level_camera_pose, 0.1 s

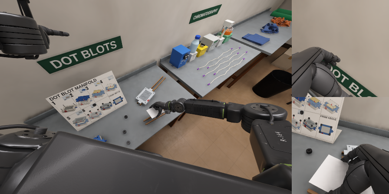R 56 623 287, -44 85 -29, -55 0 84, 46, tips 13 0 105, 13 82 106, 5 36 59, -8 35 52, -18 34 46. L -338 169 387, 11 45 89, 99 -4 -10, 81, tips 13 10 103, 18 -89 104, 3 -90 105, -11 -90 102, -24 -88 86. Base. Camera 748, 0 83 55, 100 0 0
R514656322456585471445500584046t500500500i500500500m500500500r500500500l500500500 L416542347511545589599496490081t500500500i500500500m500500500r500500500l500500500 B500500500

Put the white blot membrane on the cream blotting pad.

R514656322456585471445500584031t500504500i500496501 L415542347
